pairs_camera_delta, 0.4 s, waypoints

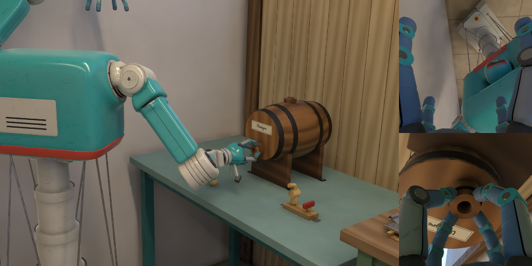R 199 64 1840, 81 -15 57, -56 -49 67, 29, tips 0 -22 122, 20 0 122, 0 21 122, -21 0 122. L -328 -443 1772, -1 96 27, 97 7 -21, 126, tips 0 73 123, 73 0 123, 0 -73 123, -73 0 123. Base. Camera 705, 1 -96 -28

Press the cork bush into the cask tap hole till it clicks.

R: position x=-2 y=+1 z=-1 rotation rx=+0.0 ry=-0.1 rz=+0.1 grip=+3 thumb thumb_x=+0 thumb_y=-2 thumb_z=+0 index index_x=+2 index_y=+0 index_z=+0 middle middle_x=+0 middle_y=+2 middle_z=+0 ring ring_x=-2 ring_y=+0 ring_z=+0 | L: position x=+0 y=+0 z=-1 | base forward=+0 left=+0 turn_left=+0.0
